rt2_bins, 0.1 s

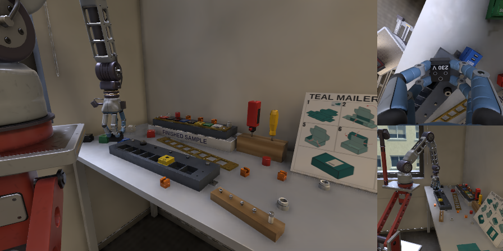R 597 -210 99, 0 1 -100, 89 -45 0, 33, tips 18 -24 145, 18 25 145, -18 25 145, -18 -24 145. Camera -221 -188 324, 88 -39 -25, -41 -91 -1

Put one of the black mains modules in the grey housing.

0 120 122 128 128 128 157 220 128 128 128 128 128 128 128 128 128 128 128 128
